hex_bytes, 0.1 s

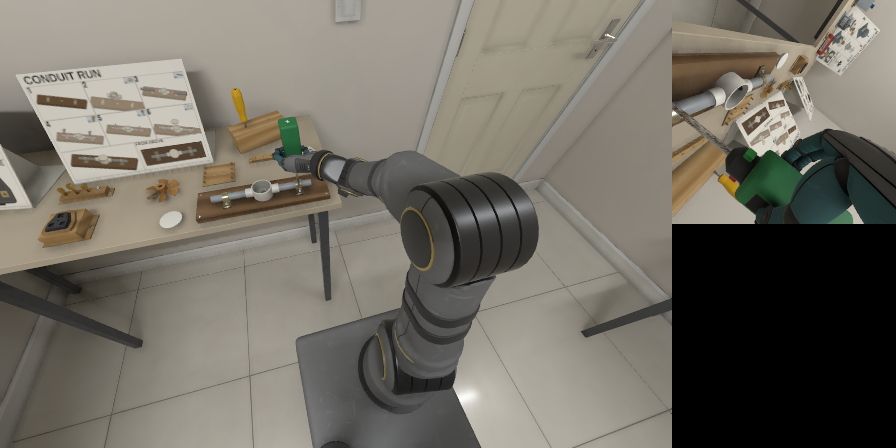R -108 406 535, -25 19 95, -97 1 -26, 36, tips 12 15 104, 20 63 105, 5 64 105. Base. Head -16 53. Camera 577, 0 80 60, 100 0 0

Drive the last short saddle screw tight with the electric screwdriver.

80D7FF801800800800BB5800800800800800800800800800800800800800800
